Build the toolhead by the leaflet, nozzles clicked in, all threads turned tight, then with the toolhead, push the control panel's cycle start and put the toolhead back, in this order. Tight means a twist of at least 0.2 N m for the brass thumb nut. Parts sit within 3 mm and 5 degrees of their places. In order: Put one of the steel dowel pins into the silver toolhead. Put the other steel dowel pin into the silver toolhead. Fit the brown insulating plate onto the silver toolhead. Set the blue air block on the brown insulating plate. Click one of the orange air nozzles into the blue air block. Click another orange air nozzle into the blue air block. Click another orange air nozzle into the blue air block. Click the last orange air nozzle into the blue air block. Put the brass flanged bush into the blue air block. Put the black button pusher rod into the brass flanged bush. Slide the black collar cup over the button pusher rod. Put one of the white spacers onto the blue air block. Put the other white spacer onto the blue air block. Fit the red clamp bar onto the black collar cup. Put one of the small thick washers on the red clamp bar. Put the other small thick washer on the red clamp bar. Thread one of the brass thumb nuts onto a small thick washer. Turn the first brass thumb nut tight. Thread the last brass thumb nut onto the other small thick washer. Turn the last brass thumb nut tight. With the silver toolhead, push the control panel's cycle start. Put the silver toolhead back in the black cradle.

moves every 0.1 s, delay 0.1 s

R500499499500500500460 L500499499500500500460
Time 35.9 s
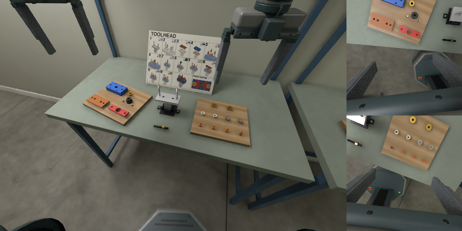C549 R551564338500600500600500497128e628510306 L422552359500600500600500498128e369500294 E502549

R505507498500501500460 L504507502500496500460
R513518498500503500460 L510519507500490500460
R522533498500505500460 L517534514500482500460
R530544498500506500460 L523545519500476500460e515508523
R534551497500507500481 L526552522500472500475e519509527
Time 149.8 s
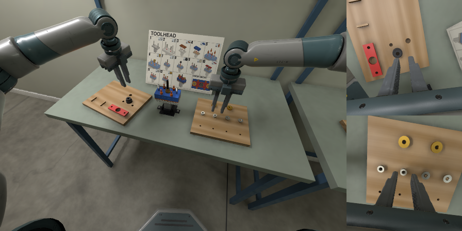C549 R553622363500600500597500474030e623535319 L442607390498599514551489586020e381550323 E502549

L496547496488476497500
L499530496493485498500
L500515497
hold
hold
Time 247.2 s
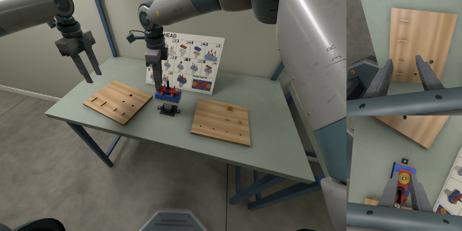C549 R484600381500600500515500599025e548507329 L413592382500600500527500596052e369531310 E502549

hold
R501499498500501500510
hold
R501499499
hold
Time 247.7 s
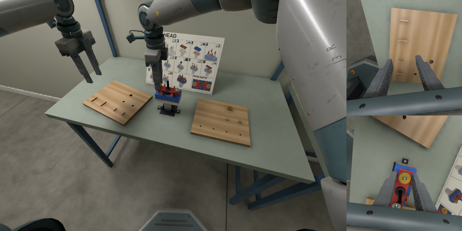C549 R484600381500600500516500599035e548507329 L413592382500600500527500596052e368531310 E502549

hold
R501499499
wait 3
R501496499
R501484499
R503471498500498500500
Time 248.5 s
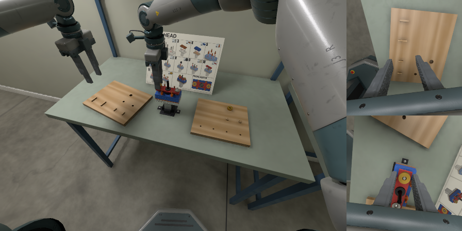C549 R484600381500600500516500599035e547507329 L413592382500600500527500596052e369531310 E502549

R510465498500489500500
R519469497500478500500
R530480497500463500500
R539489496500452500500
R544496496499445500500e544504503
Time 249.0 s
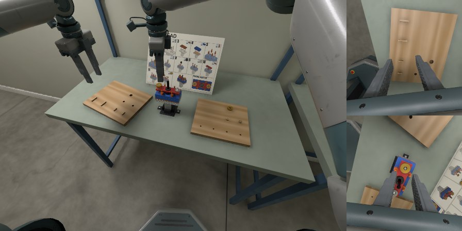C549 R489589381500600500497500600035e553502327 L413592382500600500527500596052e369531310 E502549

R547498495499442500500
R547499495500442500500
R547499495500441500500
R546499496500441500500
R547499496500441500500
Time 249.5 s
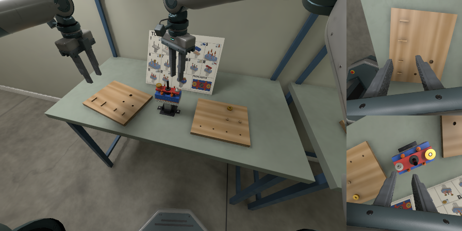C549 R506588380500600500427500568035e573503328 L413592382500600500527500596052e368531310 E502549

R547500496500441500500
R547499495500441500500
R547499495499441500500
R547499495499441499500e539515493
R547499496500441500500e538515492
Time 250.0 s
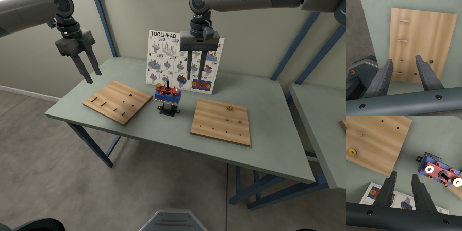C549 R525588379500600500400500493035e592509326 L413592382500600500527500596052e368531310 E502549

R547499495500441500500e539515490
R547500495500441500500e538516490
R546500495500441500500
R545502496500441500500
R543503496499441500500
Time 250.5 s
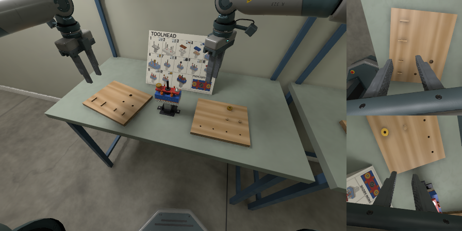C549 R543588378500600501438500422035e608515322 L413592382500600500527500596052e368531310 E502549

R540506496499441499500
R538508497500441499500e524518491
R534511496500441500500e522517491
R532514496500441500500e521518491
R530517496500442500500e519520493
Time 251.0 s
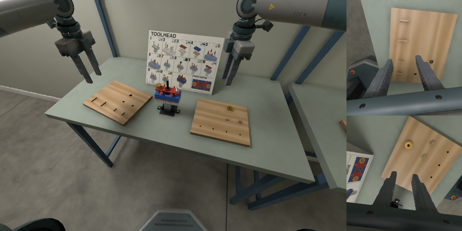C549 R559591377500600500515500401035e621522317 L413592382500600500527500596052e368531310 E502549

R529522497500442500500e517521494
R528531497500442500500
R526540497500442500500
R522550497500442500500
R516556498500443500500
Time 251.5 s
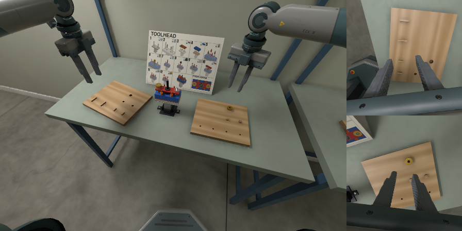C549 R570601376500600500582500443035e629530314 L413592382500600500527500596052e368531310 E502549

R511554498500450500500
R505546498500460500500e500524504
R502529498500475499500
hold
R500504499501495500500
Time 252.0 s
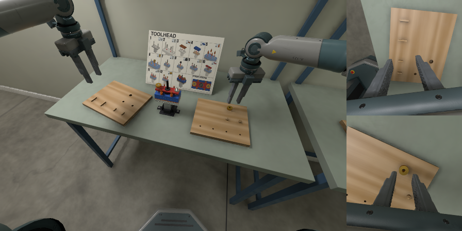C549 R575620376500600500600500501035e632542313 L413592382500600500527500596052e368531310 E502549

hold
hold
hold
R499508500500501500505
R498517501
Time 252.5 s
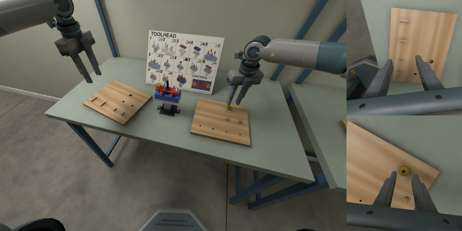C549 R575622376500600500600500508035e632542313 L413592382500600500527500596052e368531310 E502549

R498523501
R499523501
R500519500
R500514499
hold
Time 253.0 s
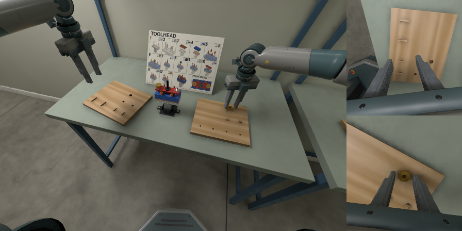C549 R574630376500600500600500508040e631546315 L413592382500600500527500596052e368531310 E502549

R500504499
hold
hold
hold
hold
hold
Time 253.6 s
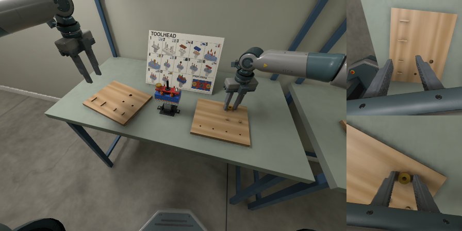C549 R574633376500600500600500508040e631548315 L413592382500600500527500596052e368531310 E502549

hold
R499499499
hold
hold
R500499499500500500460
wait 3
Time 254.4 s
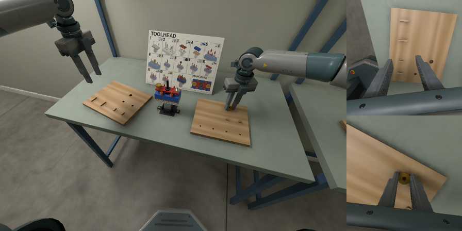C549 R574633376500600500600500508025e631548315 L413592382500600500527500596052e368531310 E502549

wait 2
R500492499500499500500
R500481499
R499465499500497500500
R497449499500495500500
R491438499500492500500e494469501
R483432499500490500500
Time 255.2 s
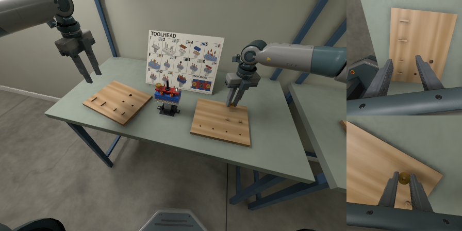C549 R574624376500600500599500510025e631544314 L413592382500600500527500596052e368531310 E502549

R471436498500488500500
R458443499499488500500
R446454499499488500500
R437467499500488500500
R431479498500488500500e451486528
